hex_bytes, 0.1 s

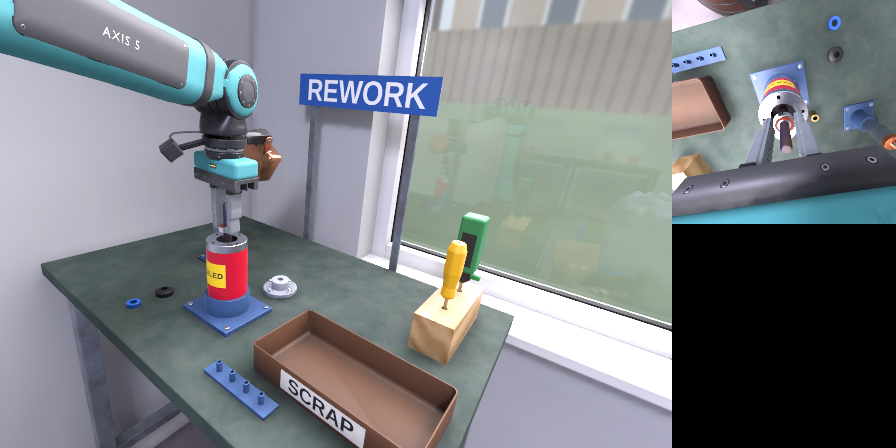R -177 209 569, -1 100 4, -81 -3 59, 27. Camera 1168, 3 32 95, 100 -9 0

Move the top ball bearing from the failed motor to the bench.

7FB808760800800800FFF
